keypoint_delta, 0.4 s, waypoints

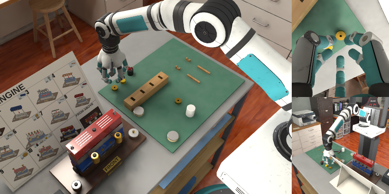R -123 858 796, 0 100 0, -66 0 75, 35, tips 0 -25 146, 24 -8 147, 15 20 146, -15 20 146, -24 -8 146. Base. Camera 951, 1 78 63, 100 -1 0

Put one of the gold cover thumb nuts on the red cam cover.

R499569501503501499497500506t500500500i500500499m500501501r500500500l500500500
